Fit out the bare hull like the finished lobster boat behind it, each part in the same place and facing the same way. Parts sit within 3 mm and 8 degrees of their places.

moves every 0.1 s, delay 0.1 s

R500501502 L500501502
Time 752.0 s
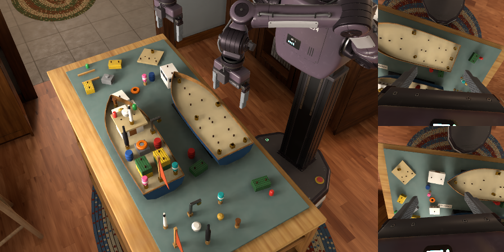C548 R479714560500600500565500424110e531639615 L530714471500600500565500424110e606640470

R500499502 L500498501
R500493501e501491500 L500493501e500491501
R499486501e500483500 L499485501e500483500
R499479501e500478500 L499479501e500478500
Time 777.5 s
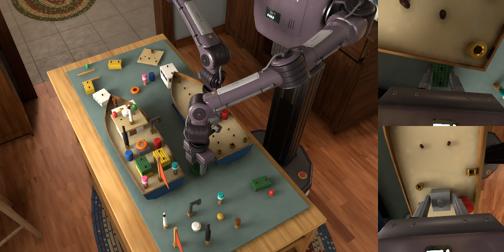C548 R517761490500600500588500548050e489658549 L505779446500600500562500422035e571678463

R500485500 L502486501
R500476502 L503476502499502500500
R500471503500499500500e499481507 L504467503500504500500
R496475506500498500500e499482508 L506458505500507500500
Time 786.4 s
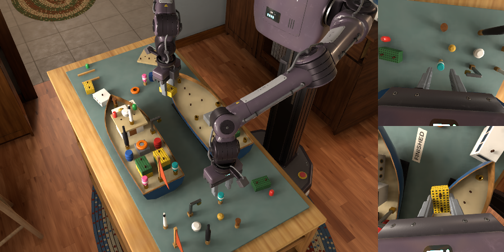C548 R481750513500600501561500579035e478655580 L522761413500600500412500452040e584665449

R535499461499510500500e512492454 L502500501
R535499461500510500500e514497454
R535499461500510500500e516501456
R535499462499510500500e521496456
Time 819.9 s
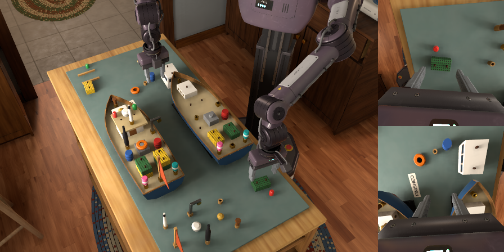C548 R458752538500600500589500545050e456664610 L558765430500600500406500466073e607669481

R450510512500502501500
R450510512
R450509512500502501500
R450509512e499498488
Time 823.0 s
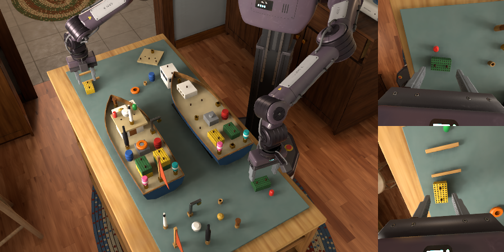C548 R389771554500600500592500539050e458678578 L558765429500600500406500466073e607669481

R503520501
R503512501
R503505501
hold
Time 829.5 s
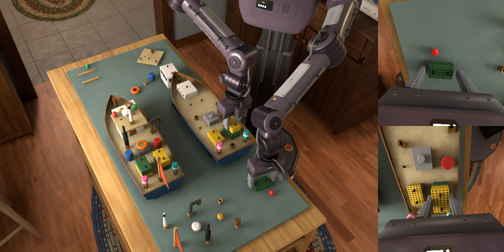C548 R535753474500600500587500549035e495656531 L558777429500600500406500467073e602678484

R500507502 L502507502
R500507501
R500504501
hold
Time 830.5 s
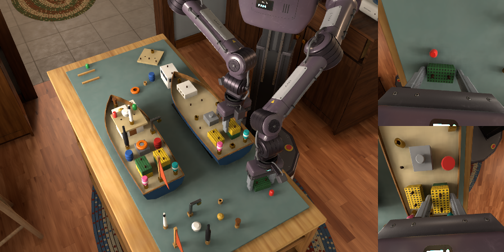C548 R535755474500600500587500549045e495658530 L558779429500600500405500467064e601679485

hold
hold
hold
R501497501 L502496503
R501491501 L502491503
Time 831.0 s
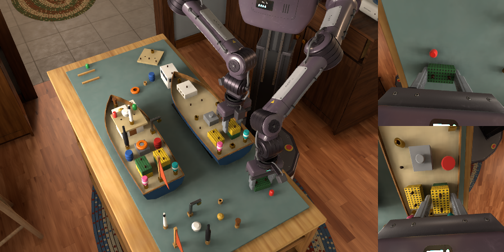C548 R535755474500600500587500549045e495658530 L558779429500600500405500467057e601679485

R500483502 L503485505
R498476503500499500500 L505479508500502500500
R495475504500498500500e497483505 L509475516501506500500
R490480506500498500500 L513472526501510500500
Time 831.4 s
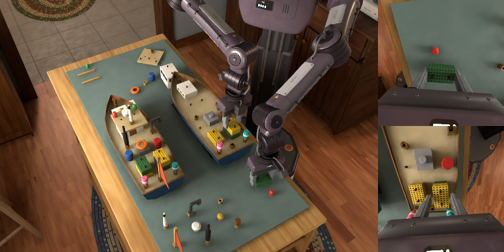C548 R534747474500600500587500550045e494652532 L559771431500600499405500470057e610670480

R481488511500495500500 L517470534500513500500
R470495517500492500500 L518470537500515500500
R464500519500491500500 L518471539501516500500
R466502517500491500500 L517471540501516500500
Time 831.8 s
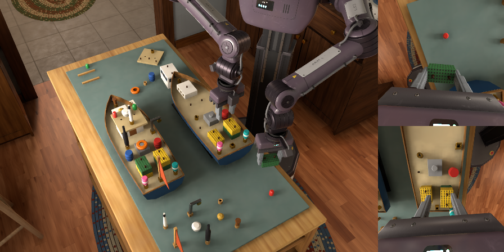C548 R524742480500600500582500557045e484649540 L566758445500600499401500489057e629657477

R474502513500493500500 L518471539501516500500
R483502510500496500500e491495510 L519470538501516499500
R491502506500498500500e497497504 L518473535501515499500
R496501503 L515478531501513500500
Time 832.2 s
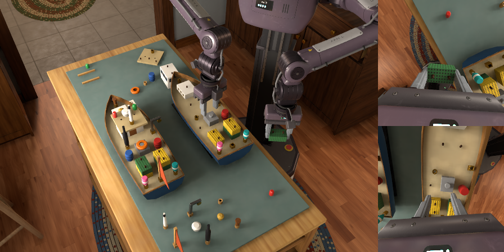C548 R514743484500600500576500565045e478648545 L574745461500600499401500513057e643649479

R498501502500499501500 L511484524500510500500
L507489516500506499500e505489504
R500501501500500500500 L504494509501503499500e500490503
L502498505501502500500e499493502
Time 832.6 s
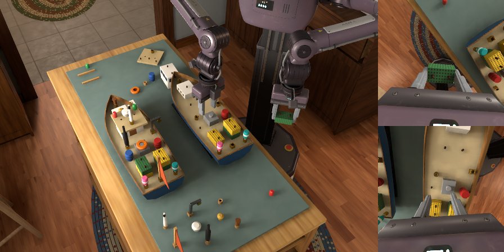C548 R513743485500600500576500565045e478648545 L578738470500600499403500526057e647644481

R500500501 L501500503e499499500
hold
hold
L500500501
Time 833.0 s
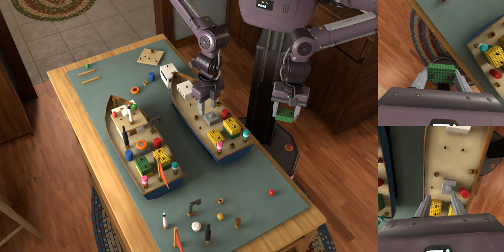C548 R513743485500600500576500565045e478648545 L579737471500600500404500527057e648644481

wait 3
L499501501
hold
L500500501
hold
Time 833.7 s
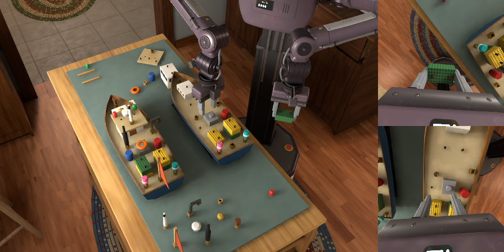C548 R513743485500600500576500565045e478648545 L578737470500600500404500527057e647644481

hold
hold
B501503494
B502508484
B504513472
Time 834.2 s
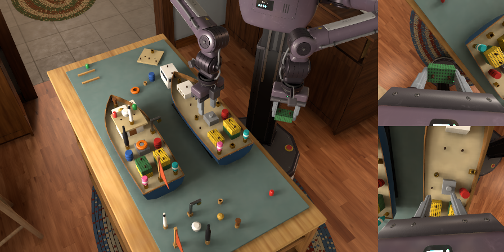C548 R512743486500600500577500564045e479648546 L577737470500600500404500529057e646644479

B506517462
R501501500 B508522452
B509526443
B511529436
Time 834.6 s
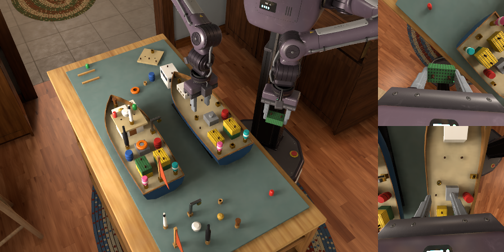C548 R505743490500600500585500552045e481648555 L567737466500600500410500543057e637644465

L501501501 B512531430
B513533426
B513534424
B513535423
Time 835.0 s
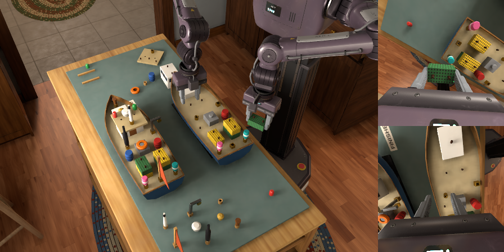C548 R495743500500600500595500532045e486648569 L550737462500600500421500562057e618644446

B513534424
B512532427
B511530431
B510528437
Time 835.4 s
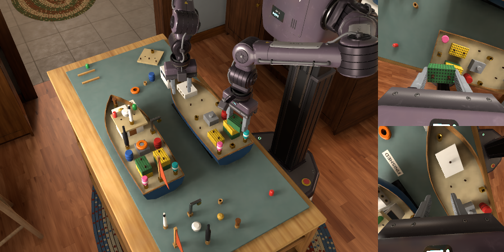C548 R488743512500600500600500510045e495648582 L533737463500600500437500578057e596644432

B509525444
B508521454
B506517463
B504512474
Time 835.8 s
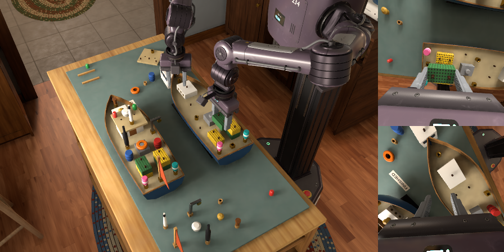C548 R485743520500600500600500495045e502648588 L522738465500600500449500586057e580644426

B502507485
hold
hold
hold
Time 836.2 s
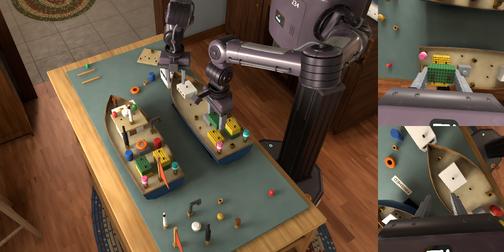C548 R485743522500600500600500492045e503648589 L520737466500600500452500587057e577644425

hold
hold
hold
hold
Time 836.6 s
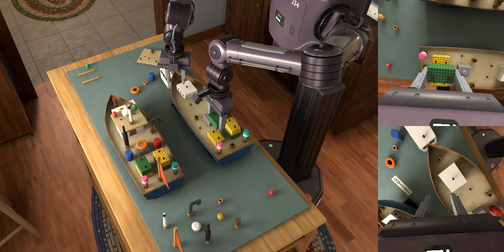C548 R485743522500600500600500492045e503648589 L520737466500600500452500587057e577644425

R496503504500498500509 L501502501
R489506508500496500500 L501504501
R481510513500493500500 L501506501
R474514518500490500500 L501509501
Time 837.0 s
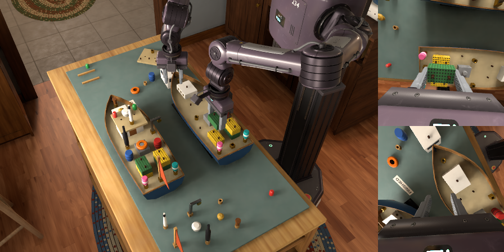C548 R480745525500600500600500498048e503649590 L520739466500600500452500587057e577645425

R466518522500487500500 L501511501
R461521525500485500500 L502512501
R459521526499485501500 L502513500
R460520526500485501500e497517497 L502513500
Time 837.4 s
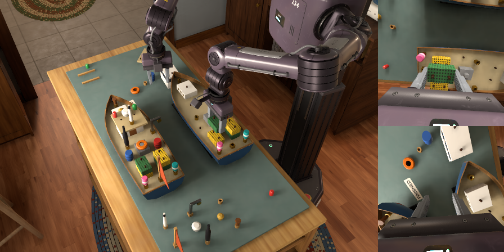C548 R463754535500600500598500519054e502653591 L521744466500600500452500587057e576647425

R460520527500484501500e496525494 L501510501
R460520526500484501500e497525489 L501508501
R466518523500487501500e499522485 L501507501500499500500
R473514517500489500500e500521480 L501505500
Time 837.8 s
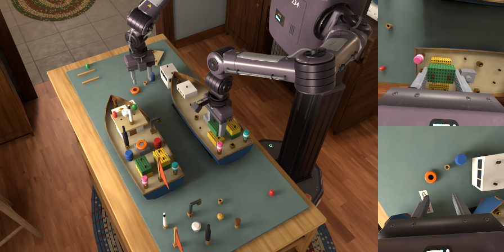C548 R446762546500600500591500541054e501663588 L521748466500600500451500587057e575649425

R482509512500492500500
R489507508500495501500
R495503505
R499501502
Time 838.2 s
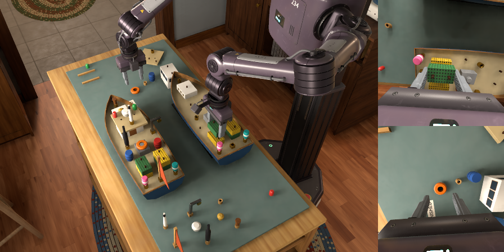C548 R439765550500600500588500548054e501667584 L520748466500600500451500587057e574650425

R501501501e500507494
L501501500
R502501501500500500500
hold
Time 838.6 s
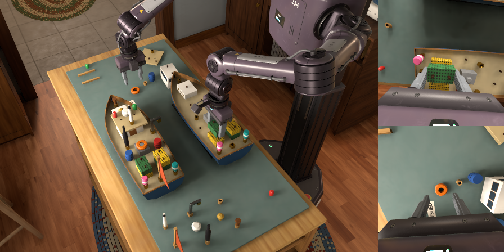C548 R439765550500600500588500548054e501668584 L520748466500600500451500587057e574650425

R502501501 L501501500
R503509501 L502506500
R503518500 L502511501499500501500
R503526500 L501511501
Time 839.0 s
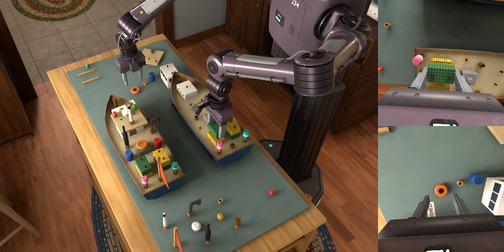C548 R439769550500600500588500548054e501670583 L521750466500600500451500587057e574651425

R502528500 L501508500
R502524501 L501506500
R502516501 L502506501
R503507501 L502507501
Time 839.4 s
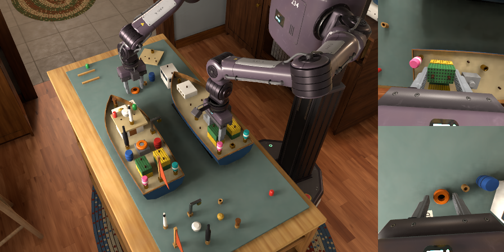C548 R439779550500600500588500548054e502678579 L521754466499600499451500587057e573652425

L501507500
L501504500
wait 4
R503500501
hold
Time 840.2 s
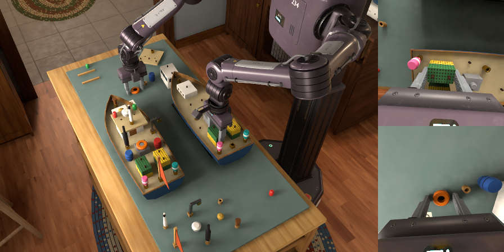C548 R439780550500600500588500548054e502678579 L521755466500600499451500587057e573653425

R503500501
hold
hold
R502500501500500500477 L501502500500500500510
hold
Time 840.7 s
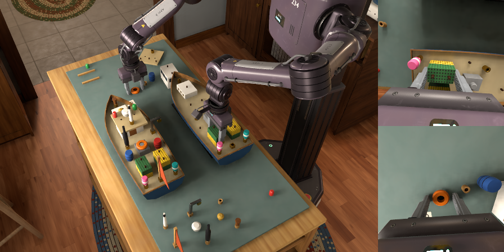C548 R439779550500600500588500548054e502678579 L521755466500600499451500587057e573653425

hold
hold
hold
L501500501
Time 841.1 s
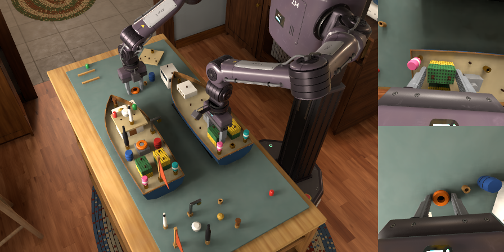C548 R439780550500600500588500548039e502678579 L521755466500600500451500587067e573653425

hold
hold
R503499501500500500493 L501499500
R503494501 L501494500
R504487500 L501486500500500500461
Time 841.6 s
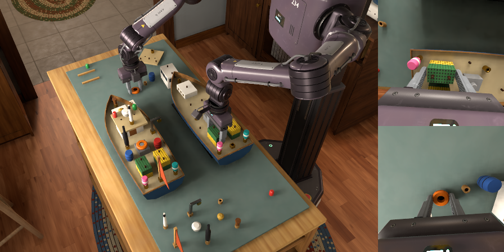C548 R439779550500600500587500548038e502677579 L521755466500600499451500587067e573653425

R506481498500499500500 L501477500
R511479495500497500500 L501471499e506484500
R520477488500495500500 L499476495e506485500
R530476479500492500500 L497485488
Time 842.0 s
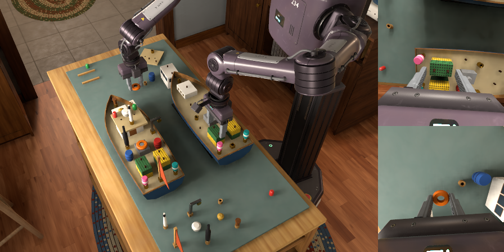C548 R442771548500600500586500551038e501669586 L520744466499600499451500587056e576647424

R536476474501490500500 L493494475
R538477472500489500500 L488501463
R539477471500489499500e501481499 L485507455
R539477471500489499500 L484512453500501500500
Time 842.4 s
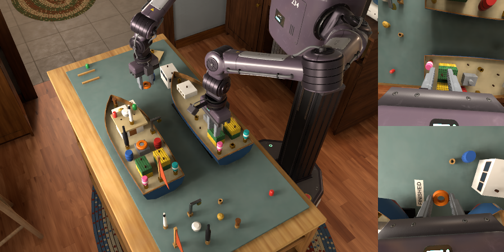C548 R457760536499600500577501564038e501660590 L516742453500600500451500587028e579647423

R539478472500490500500 L484514453
R539482472500490500500 L484515453
R540488471500489499500 L484514453
R542492469500488499500 L484514453
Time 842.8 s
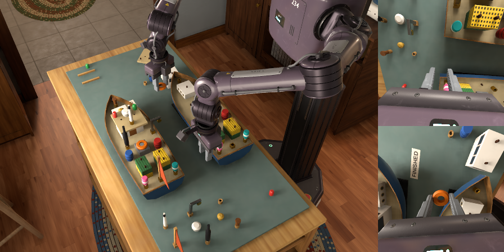C548 R474751523499600500566500575038e501656587 L508748432500600500452500587028e576651423

R543495468500488500500e503493475 L484515453
R543496469500488500500 L485515455
R543497469500488500500 L486512461e477522515
R542497469500488500500 L489510469e479525514
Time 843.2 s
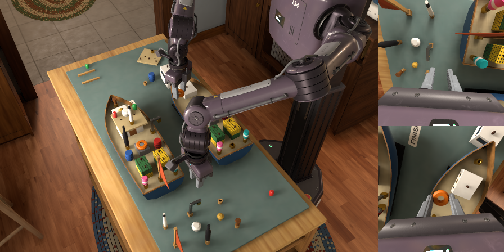C548 R493749509500600500551500586038e503653576 L501754411500600500452500588028e569658427

R542496469500488500500 L493508479
R542496470500488499500 L496505487
R536499475499490499500 L498502494
R527503482499492500500 L500500498
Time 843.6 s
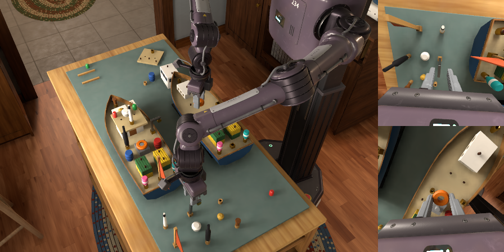C548 R511747495500600501535499594038e506653563 L498757402500600500452500588028e564664431

R519504488500495500500
R512504493500497500500
R506503497
R503502499499499500500 L502500502
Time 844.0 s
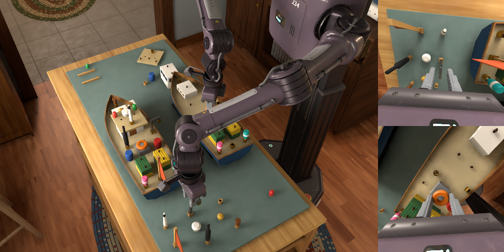C548 R518748490500600500528500596038e508654558 L497757402500600500452500588028e563664432

hold
R501501502500500500500
hold
hold
hold
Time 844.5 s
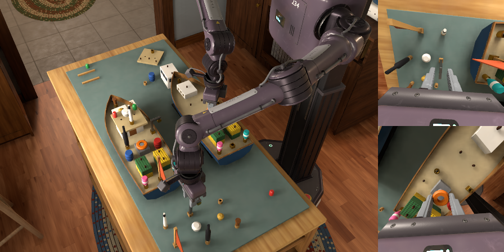C548 R518749489500600500527500596038e508654558 L497757402500600500452500588028e564664431

hold
R500500502
R499500502 L503500503
hold
R500501502
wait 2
R500506501 L502506502
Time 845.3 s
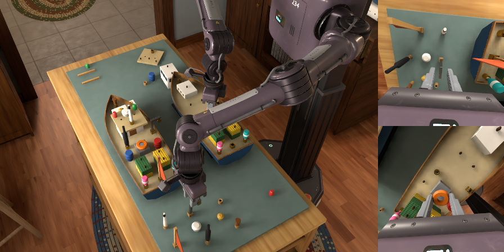C548 R518749490500600500527500596038e508654558 L498757402500600500452500588028e564664431

R500512501 L502514502
R500511501 L501523502
R500508501 L502528502
R501506502 L502527502
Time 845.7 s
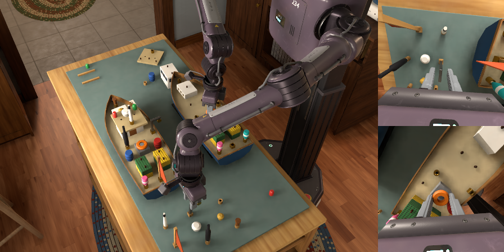C548 R517752489500600500528500596038e508657558 L497765402500600500452500588028e562669433

R501506502 L502523502
R501507501 L502517501
R501508501 L502511502
L502505502
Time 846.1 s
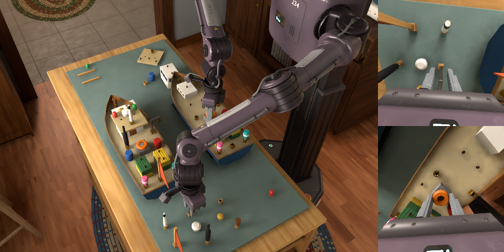C548 R517755489500600500528500596038e508658557 L497774402500600500452500588028e560675436

R501502502
L502500502
hold
R501502502500500500511 L502500502500500500472
hold
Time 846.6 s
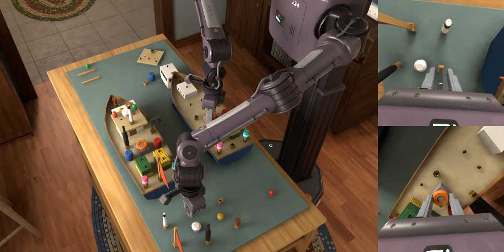C548 R517756489500600500528500596038e508658557 L497775402500600500452500588028e560676436

hold
hold
hold
hold
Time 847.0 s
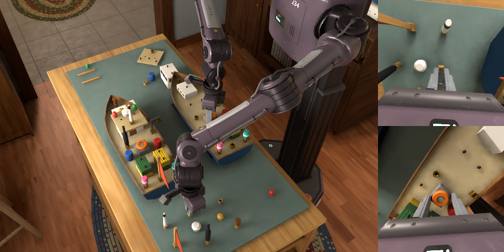C548 R517756490500600500528500596049e508659557 L497775402500600500452500588008e560676436

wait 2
R501499501500500500523 L502499502
R501493501 L503495502
R500487502 L503489502
R499483504500498500500 L503482503
